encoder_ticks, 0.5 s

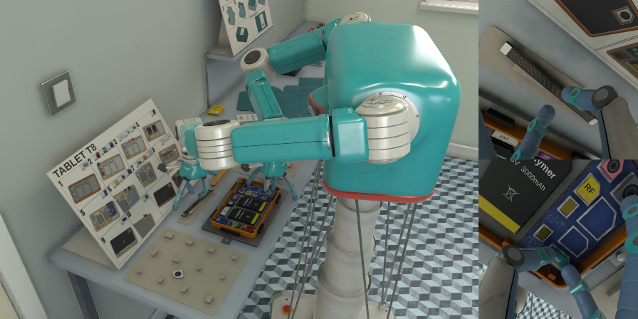R joints 66 21 -94 115 58 -80 -140, 255 -42 29, 3 -1 -100, -31 -95 0, 14, tips 0 -13 122, 76 0 121, 0 14 122, -76 0 121. L joints 80 14 -94 64 -91 67 42, 475 17 42, -1 0 -100, 91 -41 -1, 15, tips 0 14 123, 96 0 109, 0 -14 123, -95 0 110. Torso joints 512. Base. Camera 195 958 837, 13 -81 -57, -99 -15 -1
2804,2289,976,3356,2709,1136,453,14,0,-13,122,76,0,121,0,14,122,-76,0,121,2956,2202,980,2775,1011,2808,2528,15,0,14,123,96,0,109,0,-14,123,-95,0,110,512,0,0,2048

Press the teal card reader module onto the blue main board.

2812,2323,995,3397,2720,1120,493,23,0,-18,123,96,0,108,0,18,123,-96,0,109,2955,2201,980,2774,1010,2808,2528,15,0,14,123,96,0,108,0,-14,123,-97,0,108,512,0,0,2048
